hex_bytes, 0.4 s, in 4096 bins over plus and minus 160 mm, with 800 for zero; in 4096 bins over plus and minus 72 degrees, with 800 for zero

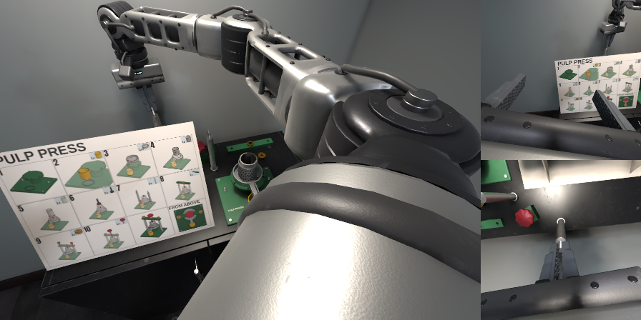R -258 315 507, -1 100 1, -92 0 -40, 7. L -404 128 3, -25 39 89, 94 30 14, 110. Base. Head -57 47. Camera 552, 0 73 68, 100 0 0

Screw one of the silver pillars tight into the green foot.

B0A59E54A806809643FFF800800800800800800000800800800800800
